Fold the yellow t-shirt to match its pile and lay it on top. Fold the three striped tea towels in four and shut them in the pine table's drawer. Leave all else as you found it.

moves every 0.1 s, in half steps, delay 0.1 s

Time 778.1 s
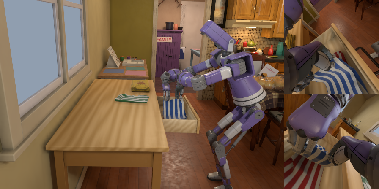C518 R559665728501597477498477403001t516542622i520557625m504558625r487552622e619618800 L586665729500597477505477403001t517456621i521440625m504439625r487442621e600605645

R500528530498500500500 L500528530498500500500
R500528530498500500500 L498526530
R500526530498500500500 L498526530498500502500
R500526530498500500500 L500526532496500500500
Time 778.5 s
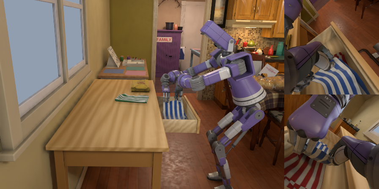C518 R559670734500597476498476403001t516542622i520557625m504558625r487552622e621620801 L586670734500597475505475403001t517456621i521440625m504439625r487442621e600607651

R498526532498500500500 L500526532
R498526534498500500500 L500526532498500500500
R500526532496500500500i500490496 L498526530498500502500
R500526532 L500526532
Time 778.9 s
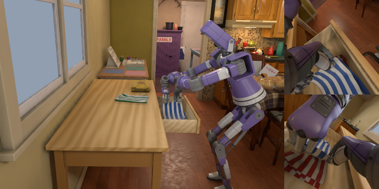C518 R559675740501597474498474403001t516542622i520557625m504558625r487552622e622621801 L586675741501596473505473404001t517456621i521440625m504439625r487442621e600610659

R498526530 L500526532
R500526528 L500526530500500500500
R500522524 L498520522
R500516518 L500516518
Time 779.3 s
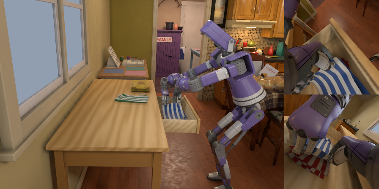C518 R559680746500596472498472404001t516542622i521557625m504558625r487552622e623623801 L585680747500596473505473404001t517456621i521440625m504439625r487442621e601612666

R498508510
R500502502
hold
hold
